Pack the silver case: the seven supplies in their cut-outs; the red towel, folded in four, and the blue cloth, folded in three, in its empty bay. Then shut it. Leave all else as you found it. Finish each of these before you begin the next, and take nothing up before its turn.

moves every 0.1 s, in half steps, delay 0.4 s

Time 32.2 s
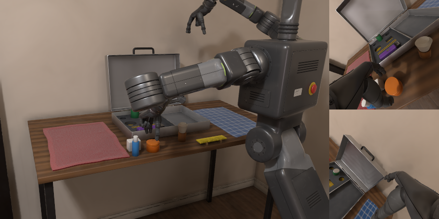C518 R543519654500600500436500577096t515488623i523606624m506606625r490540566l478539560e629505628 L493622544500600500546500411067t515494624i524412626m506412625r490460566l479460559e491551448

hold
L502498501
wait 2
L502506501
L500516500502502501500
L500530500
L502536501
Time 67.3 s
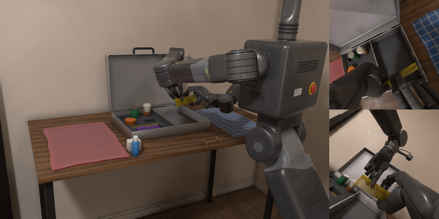C518 R536602618444558560461418542033t516522624i524570625m506570625r490543556l478541551e622560629 L525600613540581458555442440001t515460625i523444625m506444626r490460563l479461557e506554541

Lr500499497l500499498
hold
Rt501511498i499493499m500495499
Rt500504500i500498500m500498500 Lr499499499l500499499
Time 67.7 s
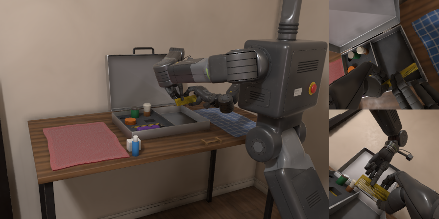C518 R536602618444558560461418543033t516522624i524570625m506570625r490543556l478541551e622560629 L525601613540581458555442440001t515461625i524445625m506444625r491460560l479460554e506554541

Rt500499500i500501500m500501500
Rt500499500i500501500m500501500
Rt500498500i500502500m500502500 Lr500499499l500499499
Rt500498500i500502500m500502500
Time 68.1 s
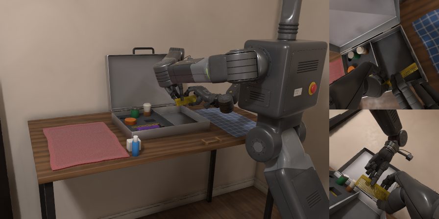C518 R536602618444558560461418543033t516522624i524570626m506571625r490543556l478541551e622560629 L525601613540581458555442440001t515461625i524445625m506444625r491459557l479459552e506554541

Rt500495500i500506500m500505500r500499501l500499501
Rt500494500i500508500m500507500r500499502l501498503
Rr500499505l500499504
Rt499497500r500499504l500499503
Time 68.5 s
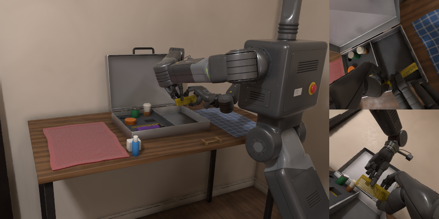C518 R536602618444558560461418543039t516519625i524573626m506573625r490543556l478541551e622560629 L525600613540581458555442440001t515461625i524445625m506444625r490458556l478458551e506554541

Rr500499507l501499505
Rr500499505
Rr500499504l501500504
hold
